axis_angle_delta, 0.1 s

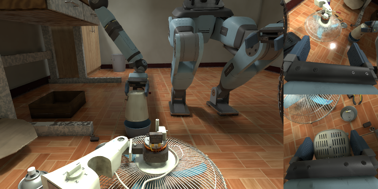R 233 -421 227, 76 -11 -64, -15 -99 0, 88. L 420 27 454, 32 -85 -42, -93 -36 3, 94. Camera 1040 -376 471, -95 -2 -30, -2 100 -2

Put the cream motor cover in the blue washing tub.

right position: 0.0 0.0 -0.1; gripper: 7.8
left position: 0.0 0.0 0.0
